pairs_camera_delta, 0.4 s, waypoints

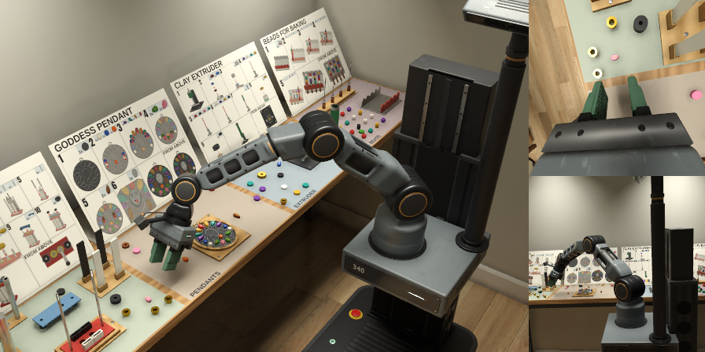R -244 206 1515, -32 94 13, -78 -34 52, 34. Base. Camera 1879, 0 -83 -56

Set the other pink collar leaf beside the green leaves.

position x=-40 y=+56 z=-28 rotation rx=-2.1 ry=-5.3 rz=-1.0 | base forward=+0 left=+0 turn_left=+0.0
